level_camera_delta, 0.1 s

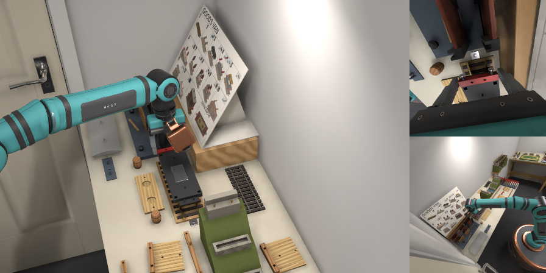R -157 1169 1285, 3 99 -12, 96 1 29, 87. Base. Camera 1243, -3 66 75, 100 4 0

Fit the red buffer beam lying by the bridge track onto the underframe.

R500500500500500500509 B500500500
